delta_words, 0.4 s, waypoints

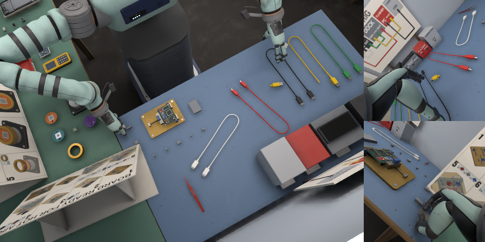R -319 1002 277, 13 99 2, 48 -5 -88, 4, tips 15 26 90, 15 50 91, 5 36 54. L 221 896 516, 0 100 0, -47 -1 88, 81, tips 13 10 103, 18 -89 104, 3 -90 105. Base. Camera 1000, -9 95 28, 100 10 0

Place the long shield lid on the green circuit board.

R up 11 close 4t501504499i501496499m500501499 L right 0 B500500500
